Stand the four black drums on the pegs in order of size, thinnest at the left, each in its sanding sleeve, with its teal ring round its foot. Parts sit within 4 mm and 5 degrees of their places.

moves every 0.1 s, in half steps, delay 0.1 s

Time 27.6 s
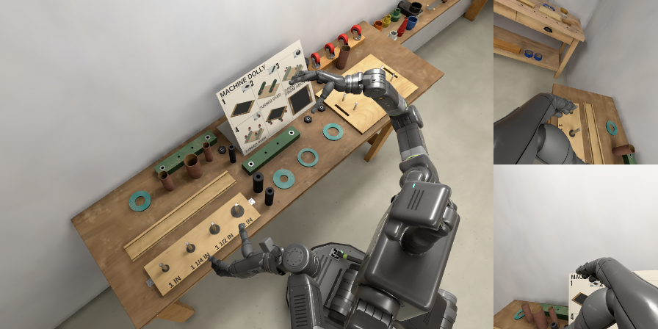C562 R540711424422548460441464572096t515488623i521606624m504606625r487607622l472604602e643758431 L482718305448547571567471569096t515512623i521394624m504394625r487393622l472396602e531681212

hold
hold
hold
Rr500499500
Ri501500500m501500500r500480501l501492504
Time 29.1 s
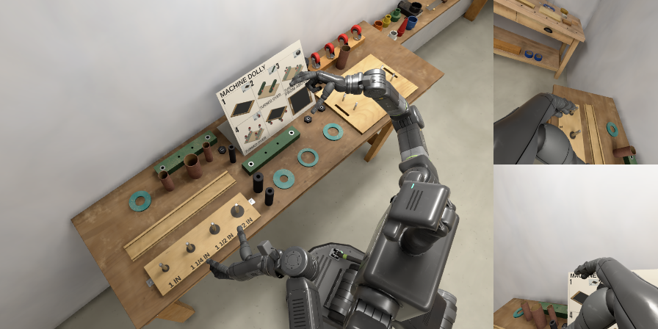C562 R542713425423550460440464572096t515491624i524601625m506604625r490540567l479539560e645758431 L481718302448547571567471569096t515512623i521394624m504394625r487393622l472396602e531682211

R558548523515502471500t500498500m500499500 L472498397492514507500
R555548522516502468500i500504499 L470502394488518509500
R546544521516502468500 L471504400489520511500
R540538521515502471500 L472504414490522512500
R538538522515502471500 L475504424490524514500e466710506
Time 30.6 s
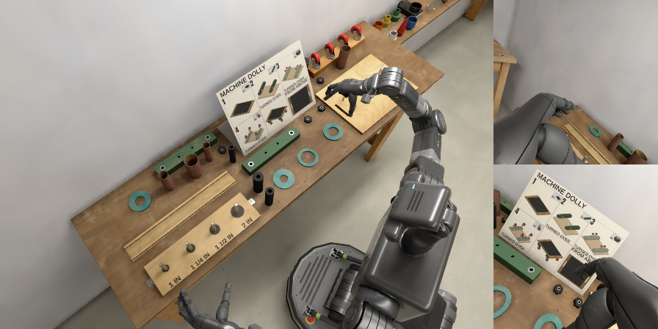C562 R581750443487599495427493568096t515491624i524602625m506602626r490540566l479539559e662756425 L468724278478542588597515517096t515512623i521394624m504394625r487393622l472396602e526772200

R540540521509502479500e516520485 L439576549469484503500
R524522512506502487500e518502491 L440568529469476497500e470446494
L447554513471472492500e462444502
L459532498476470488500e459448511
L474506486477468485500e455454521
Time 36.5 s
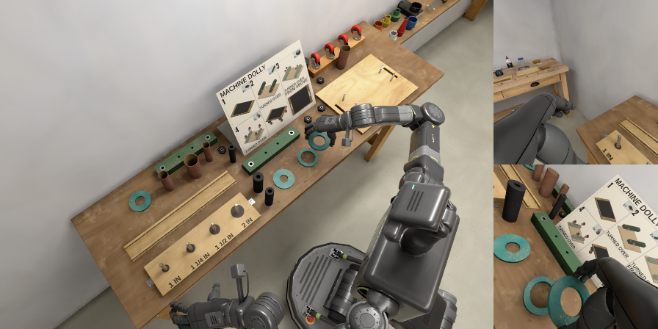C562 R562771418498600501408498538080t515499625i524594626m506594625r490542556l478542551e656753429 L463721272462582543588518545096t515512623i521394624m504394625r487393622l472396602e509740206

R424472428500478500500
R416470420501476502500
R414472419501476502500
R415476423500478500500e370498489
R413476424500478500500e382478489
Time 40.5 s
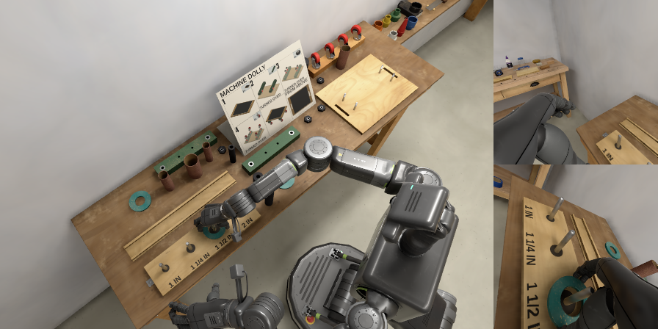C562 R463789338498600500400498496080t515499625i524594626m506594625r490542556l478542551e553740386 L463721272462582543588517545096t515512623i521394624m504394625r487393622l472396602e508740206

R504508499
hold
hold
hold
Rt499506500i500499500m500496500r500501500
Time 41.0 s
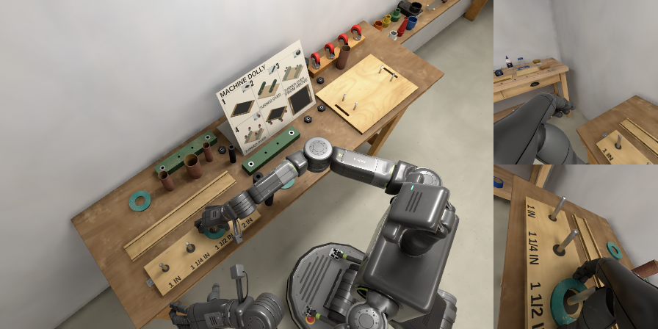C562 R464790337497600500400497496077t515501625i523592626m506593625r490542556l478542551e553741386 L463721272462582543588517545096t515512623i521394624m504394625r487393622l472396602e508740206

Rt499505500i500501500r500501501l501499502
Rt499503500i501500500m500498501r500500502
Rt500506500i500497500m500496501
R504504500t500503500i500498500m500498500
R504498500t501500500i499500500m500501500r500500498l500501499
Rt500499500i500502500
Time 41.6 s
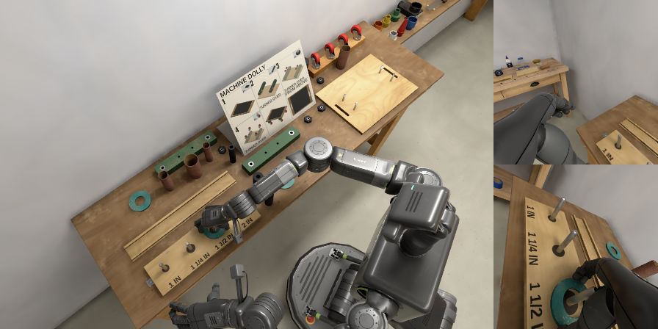C562 R463790337497600500400497496075t515502625i524591626m506591625r490542558l479541552e553741386 L463721272462582543588517545096t515512623i521394624m504394625r487393622l472396602e508740206

R504496499t500498500i500503500m500502500
R503498503t500497500i500503500m500503500
R502500510t500496500i500504500m500504500
R501502515t500494500i500506500m500510500r500498502l500499501
R502504512t500495500i500505500m500510500r500499506l501497503
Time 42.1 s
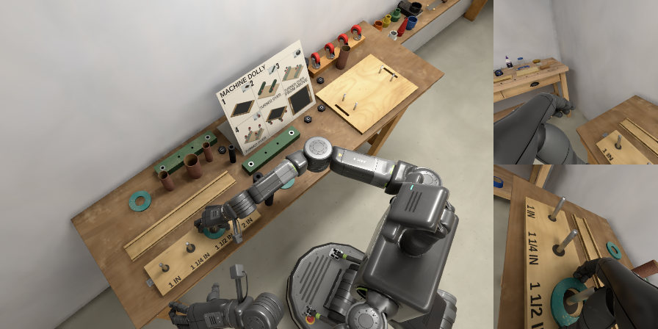C562 R464790338497600500400497496082t515498624i524596626m506595625r490542556l478542551e553741386 L463721272462582543588517545096t515512623i521394624m504394625r487393622l472396602e508740206

R502504506i500503500m500506500r500499506l501498505
Ri500501500m500500501
Rt500499500r500500502l500500502
Rm500498500r500500502l500500502
R503498501500500500500r500500502
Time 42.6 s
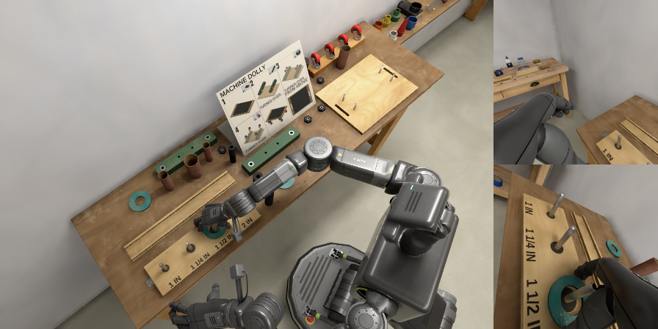C562 R463791339498600500400498496094t515493624i524601626m506602626r490541563l479539557e554741387 L463721272462582543588517545096t515512623i521394624m504394625r487393622l472396602e508740206

Rt501503500i500497500m500498500r500500503l500500503
Rt500508500i500491500m500493500
Rt500511500i500489500m500488500
Rt500511500i500490500m500488500
Rt500502501i500501500m500501500
Rt500507501i500501500m500502500r500500498l501500499
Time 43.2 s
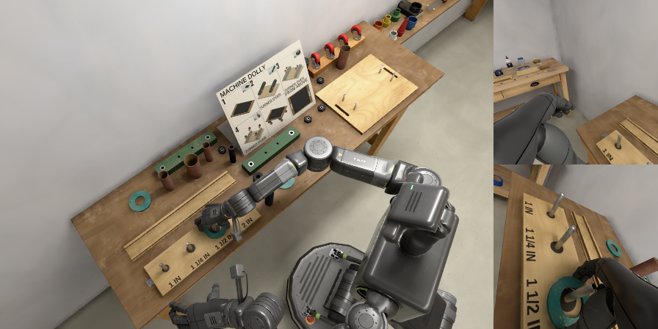C562 R463791339498600500400498496080t515497624i524592625m506593625r490541566l478539559e554741387 L463721272462582543588517545096t515512623i521394624m504394625r487393622l472396602e508740206

Rt501512502i499498501m500499500r500500497l501500497
Ri499495501m500496500
R502498499t501512501i499493501m500494500r500500497l501500497
R501498497r500500497l501500498
R502498495l501500498
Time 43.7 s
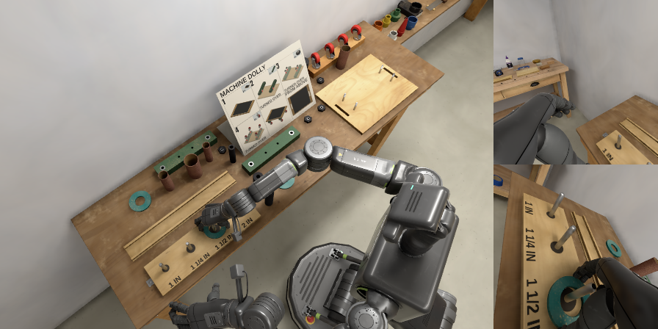C562 R464791339498600500400498496080t515499625i523594626m506594625r490540563l479539556e554741386 L463721272462582543588517545096t515512623i521394624m504394625r487393622l472396602e508740206

R503498492i500494500r500500497l500500498
R503498492l500500498
hold
Rr500501497l500501498
hold
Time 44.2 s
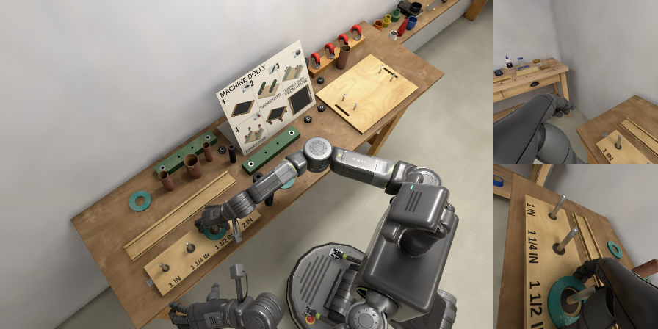C562 R464791338498600500400498496080t515499625i524593625m506594625r490540559l479539553e553741386 L463721272462582543588517545096t515512623i521394624m504394625r487393622l472396602e508740206

hold
Rt501508501i499496501m500496500
R502496499t500502500i500499500m500499500r500500501
Rt500499500i500501500m500501500l500500501
R503492501t500499500i500501500m500502500
R503478501t500498500i500502500m500502500
R503458501t500498500i500503500m500503500
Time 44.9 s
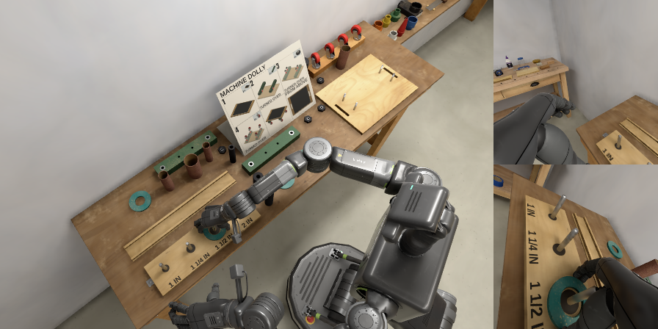C562 R463791337498600500400498496083t515497624i524595625m506595625r490541558l478540552e553741386 L462721272462582543588517545096t515512623i521394624m504394625r487393622l472396602e508740206

R504432500t500494500i500504501m500506500r500500502l500500502
R505414502t500496500i500504500m500506500r500500504
R517410517496502501500t500497500i500504500r500499503l501498503
R532418535491506504500r500500502l501498503
R555432560483510506500r500500502l501499503
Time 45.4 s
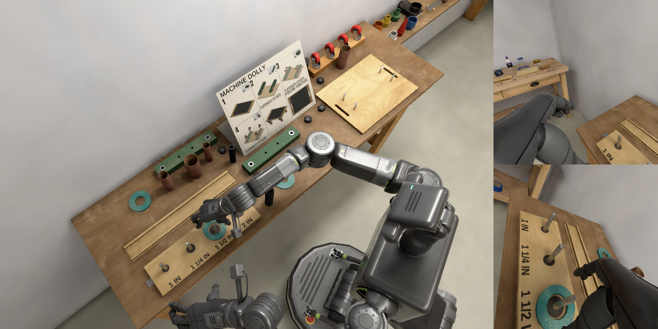C562 R464775338497600499400497496094t514492624i524599627m506602625r490541561l478540555e554732387 L462721272462582543588517545096t515512623i521394624m504394625r487393622l472396602e508740206

R570442578478514508500r500500502l500500502
R581454589472516511500r500500502l500500502e584516614
R584464592470516511500r500500502
R587472593468516512500r500500502
R587476593466518513500l500501501
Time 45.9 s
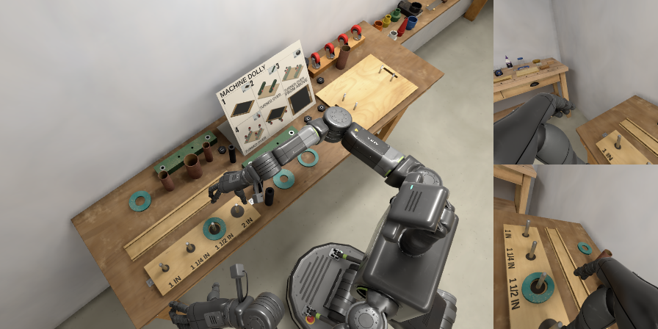C562 R480761356488597481401490509095t515492624i524601626m506602625r490541564l479538558e571732412 L463721273462582543588517544096t515512623i521394624m504394625r487393622l472396602e508740206

R587482593466518513500
R587490595468518512500
R587496593472516511500
R583502589476514509500
R565512570481510507500
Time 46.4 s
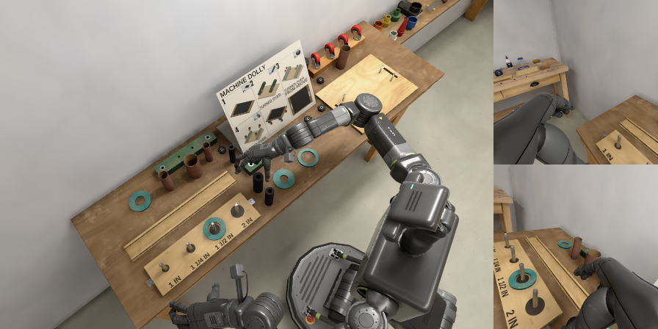C562 R501757378473587459405484528095t515492624i524601626m506602625r490540566l479539559e603741431 L463721272462582543588517545096t515512623i521394624m504394625r487393622l472396602e509740206

R546520547487506505500
R524518525
hold
R502500499500500500500
hold
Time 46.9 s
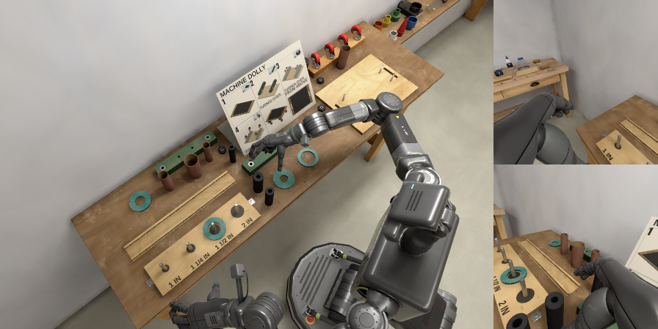C562 R511760389467582452408483534095t514492624i524601626m506602625r491540566l479539559e620744435 L463721272462582543588517545096t515512623i521394624m504394625r487393622l472396602e509740206

hold
R495514493t500506500i500498499m500495500
R487530483t500511500i500493499m500489500
R482542475t500511500i500493499m500488500
R481544473t500511500i500495499m500488500
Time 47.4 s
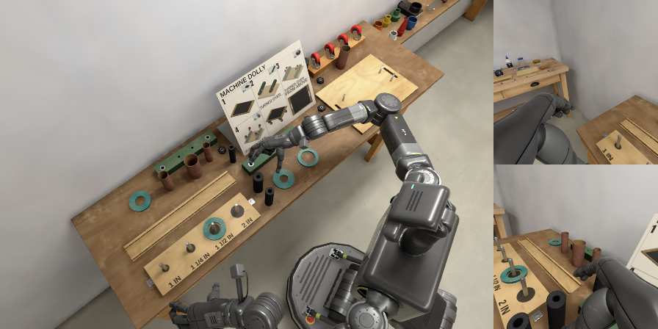C562 R509763387467582452408483534085t515498625i524597627m506597625r491540566l479539559e618746434 L463721272462582543588517545096t515512623i521394624m504394625r487393622l472396602e509740206

R484544474t500505500i500493499m500495500
R485540478t500505500i500496500m500495500
R489530483i500497500
R493520488t500501500m500499500
Rt501505500i500497500m500498500r500500499l500500499
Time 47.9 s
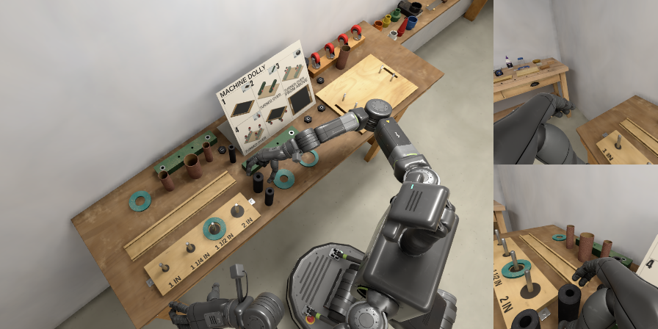C562 R505774381467582453408483534064t515508625i524588626m506586625r491540566l479539559e613751432 L463721272462582543588517545096t515512623i521394624m504394625r487393622l472396602e509740206

R501500497t500501500m501500500r500500501l500499500
Rt500503500i500499500m500498500r499500500l501500500
Rt500498500i500499500m500501500r500500501l500500501
hold
Rt500504500i500495500m500494500
Rt500511500i500490500m500488500
Rt500511500i500489500m500488500
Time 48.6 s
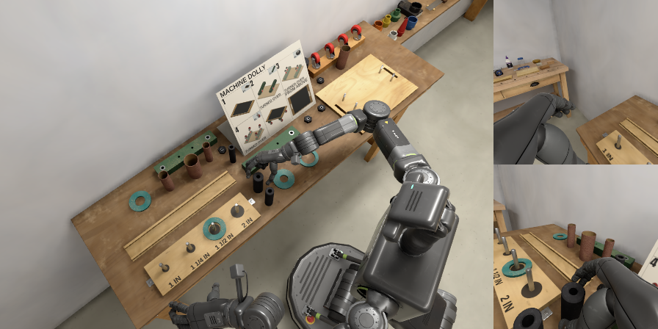C562 R504775380467582453408483534059t515510625i524584626m506584625r490540566l478539560e612752432 L463721272462582543588517545096t515512623i521394624m504394625r487393622l472396602e509740206

Rt500511500i500488500m500488500
Rt500510500i500488500m500495500
Rt500502500i500494500
Rt500503499i500498499m500498499r500500499l501500499
Rt501509497i499496498m500495498r500500497l501500497
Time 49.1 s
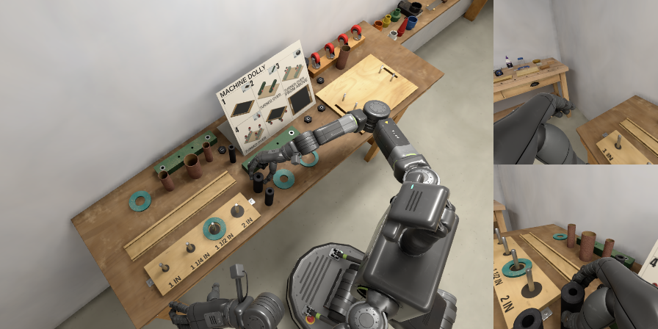C562 R504775380467582453408483534035t515521625i524571626m506571626r491540566l478539560e612752432 L463721272462582543588517545096t515512623i521394624m504394625r487393622l472396602e509740206

Rt501515496i499494498m500494497
Rm500494498r500500497l501500497
R502486499t501515497i499492498m500493498r499500497l500500497
R502466499t501514497
R499438496r500500497l500500498
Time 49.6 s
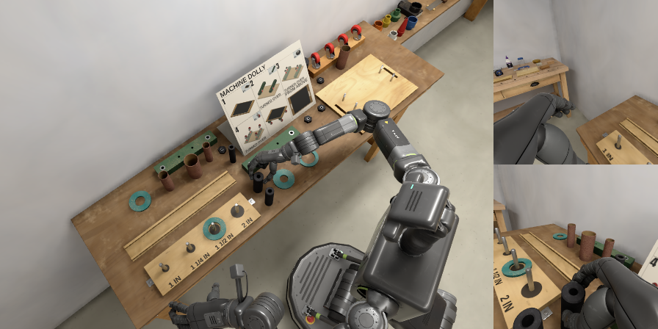C562 R504775381467582453408483534033t515522624i524570625m506569625r490540562l479539556e612752432 L463721272462582543588517545096t515512623i521394624m504394625r487393622l472396602e509740206

R492414490500504500500i499493499r500501497l500501498e475458501
R481400477e453450494
R467400463500506500500
R452416447502506499500r500501498l500501498
R439432435502506499500
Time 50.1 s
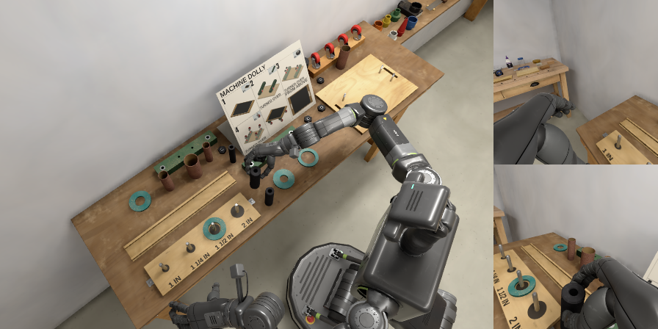C562 R500755377466582453408483537032t515522624i524570625m506569625r490541558l479540553e603743431 L463721272462582543588517545096t515512623i521394624m504394625r487393622l472396602e509740205

R431454426502506499500
R426472423500508500500r500501499l500501499
R425486421500508500500
R425496421500508500500
R427506421500506500500
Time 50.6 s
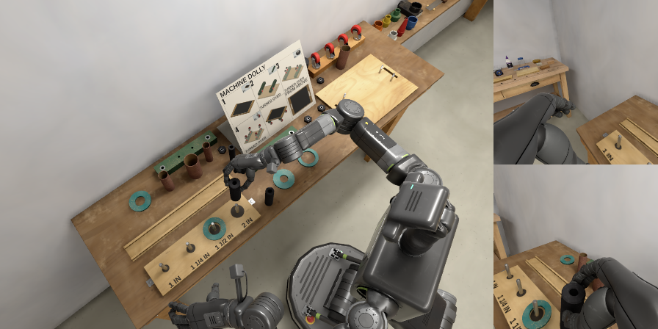C562 R483745359465583456411484542032t515522624i524570625m506569625r490542556l478542551e579736419 L462721272462582543588517545096t515512623i521394624m504394625r487393622l472396602e509740205

R428512422500506500500
R436514432502506499500
R450516446
R470510466501502502500
R488504485
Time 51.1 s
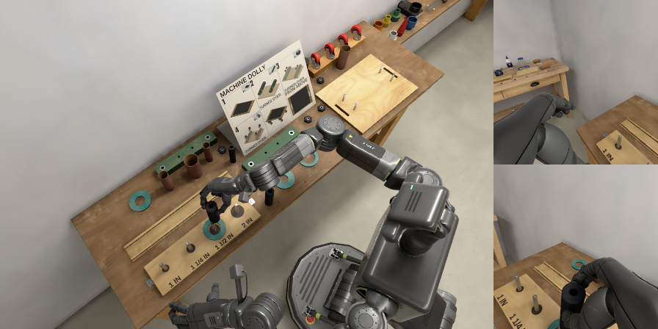C562 R465748341464584458412485545032t515522624i524570625m506569625r490542556l478542551e562734401 L462721272462582543588517545096t515512623i521394624m504394625r487393622l472396602e509740206

R499498498
hold
hold
R506506498
R507514497
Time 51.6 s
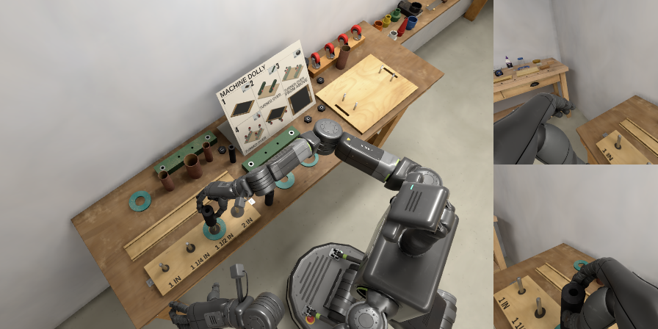C562 R463749339463583458413484546032t515522624i524570625m506569625r490542556l478542551e560734399 L463721272462582543588517545096t515512623i521394624m504394625r487393622l472396602e509740206

R507520497499500498500
R504516500
R504522500
R503528501
R503544501
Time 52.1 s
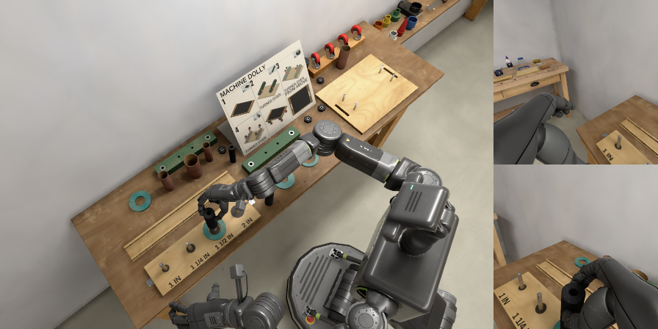C562 R464754338464583458412485546032t515522624i524570625m506569625r490542556l478542551e561737399 L462721272462582543588517545096t515512623i521394624m504394625r487393622l472396602e509740206

R503556501
R504560500
R504552500
R503536501
R503522501
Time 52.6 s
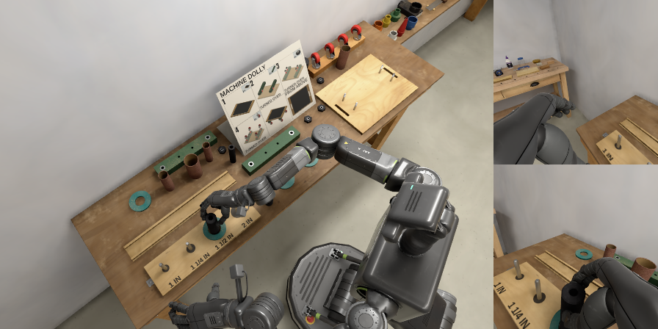C562 R464768338464583458412485546033t515522624i524570625m506569625r490542556l478542551e562744400 L462721272462582543588517545096t515512623i521394624m504394625r487393622l472396602e509740206

R503510501
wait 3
R503500501t500507499i499496499m500497499
R503498501t499500500i500500501m500500501
Rt500499500i500501500m500501500
R503494501t500499500i500501500m500502500
R503480501t500498500i500502500m500502500
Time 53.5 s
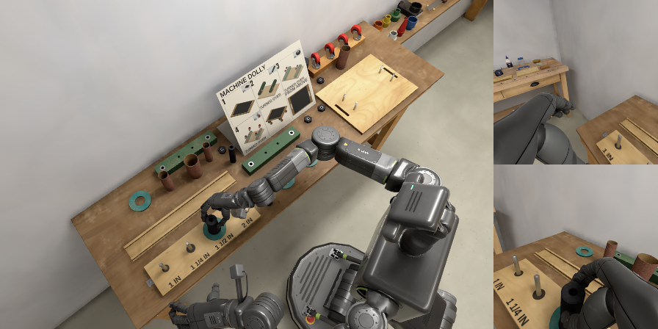C562 R464771338464583458412485546036t516520624i524571626m506570626r490542556l478542551e562746400 L463721272462582543588517545096t515512623i521394624m504394625r487393622l472396602e509740206

R505464502t500498500i500503500m500503500
R515456516t500492500i500509500m500509500r500499502l500499503
R528460534500502500500t500488500i500513499m500514500r500498506
R549466561501506502500i500512499m500513500l501498506
R565472580501512502500l500499503
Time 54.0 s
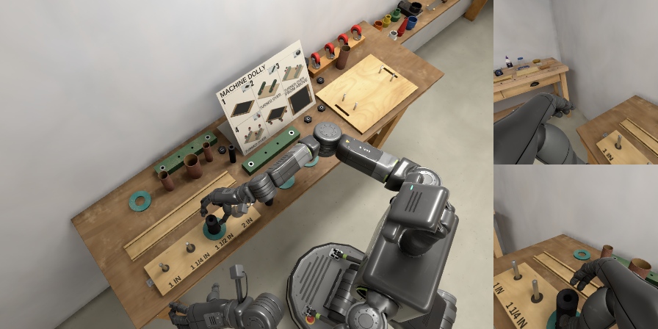C562 R466764341464583458413485546052t516513624i524580626m506580625r490541559l478541553e563742403 L462721272462582543588517545096t515512623i521394624m504394625r487393622l472396602e509740206

R573482592500518500500t499497500r500500502l500500503
R577486595500522500500r500500502l500500502
R577490595500524500500
R577490595501524502500r500500502
R577492595500524500500r500500502l501500501
